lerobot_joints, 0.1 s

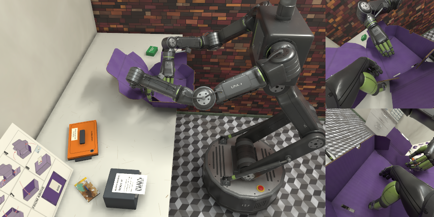R joints 44 20 -41 82 72 -83 -54, 488 -50 816, 1 1 -100, -3 100 1, 89, tips 16 -5 124, 21 98 126, 4 100 124, -12 99 122, -28 99 105. L joints 63 16 -39 49 79 -94 -65, 568 120 876, -14 0 -99, -3 100 0, 28, tips 15 -25 125, 21 -68 126, 4 -69 125, -12 -69 122, -28 -71 109. Torso joints 394. Base. Camera 379 1098 1711, 10 -73 -68, -99 -11 -2
{"right_j1.pos": 44.3, "right_j2.pos": 19.5, "right_j3.pos": -40.9, "right_j4.pos": 81.6, "right_j5.pos": 71.7, "right_j6.pos": -82.9, "right_j7.pos": -53.9, "right_grip.pos": 92, "right_thumb_x.pos": 15.8, "right_thumb_y.pos": -4.7, "right_thumb_z.pos": 124.2, "right_index_x.pos": 21.1, "right_index_y.pos": 97.7, "right_index_z.pos": 125.7, "right_middle_x.pos": 3.9, "right_middle_y.pos": 100.2, "right_middle_z.pos": 124.3, "right_ring_x.pos": -12.1, "right_ring_y.pos": 99.1, "right_ring_z.pos": 121.8, "right_little_x.pos": -27.5, "right_little_y.pos": 98.7, "right_little_z.pos": 105.3, "left_j1.pos": 63.5, "left_j2.pos": 15.7, "left_j3.pos": -38.9, "left_j4.pos": 48.9, "left_j5.pos": 79.1, "left_j6.pos": -93.8, "left_j7.pos": -64.7, "left_grip.pos": 29, "left_thumb_x.pos": 15.1, "left_thumb_y.pos": -25.1, "left_thumb_z.pos": 124.6, "left_index_x.pos": 20.8, "left_index_y.pos": -68.2, "left_index_z.pos": 125.7, "left_middle_x.pos": 4.0, "left_middle_y.pos": -68.6, "left_middle_z.pos": 125.1, "left_ring_x.pos": -12.4, "left_ring_y.pos": -68.7, "left_ring_z.pos": 121.6, "left_little_x.pos": -27.9, "left_little_y.pos": -70.7, "left_little_z.pos": 109.4, "t1.pos": 394.3, "forward.pos": 0.0, "left.pos": 0.0, "turn_left.pos": 0.0}

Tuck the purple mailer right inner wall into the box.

{"right_j1.pos": 43.6, "right_j2.pos": 19.5, "right_j3.pos": -41.2, "right_j4.pos": 80.4, "right_j5.pos": 71.4, "right_j6.pos": -82.4, "right_j7.pos": -55.0, "right_grip.pos": 91, "right_thumb_x.pos": 15.1, "right_thumb_y.pos": -3.7, "right_thumb_z.pos": 124.5, "right_index_x.pos": 21.0, "right_index_y.pos": 97.8, "right_index_z.pos": 125.7, "right_middle_x.pos": 4.2, "right_middle_y.pos": 99.9, "right_middle_z.pos": 125.4, "right_ring_x.pos": -12.2, "right_ring_y.pos": 98.9, "right_ring_z.pos": 121.8, "right_little_x.pos": -27.2, "right_little_y.pos": 99.2, "right_little_z.pos": 105.1, "left_j1.pos": 63.7, "left_j2.pos": 15.0, "left_j3.pos": -39.1, "left_j4.pos": 48.6, "left_j5.pos": 78.9, "left_j6.pos": -93.6, "left_j7.pos": -64.3, "left_grip.pos": 21, "left_thumb_x.pos": 15.1, "left_thumb_y.pos": -31.3, "left_thumb_z.pos": 124.5, "left_index_x.pos": 20.8, "left_index_y.pos": -63.2, "left_index_z.pos": 125.6, "left_middle_x.pos": 4.1, "left_middle_y.pos": -61.9, "left_middle_z.pos": 125.1, "left_ring_x.pos": -12.4, "left_ring_y.pos": -64.1, "left_ring_z.pos": 121.6, "left_little_x.pos": -27.9, "left_little_y.pos": -66.4, "left_little_z.pos": 109.4, "t1.pos": 393.9, "forward.pos": 0.0, "left.pos": -0.1, "turn_left.pos": 0.0}
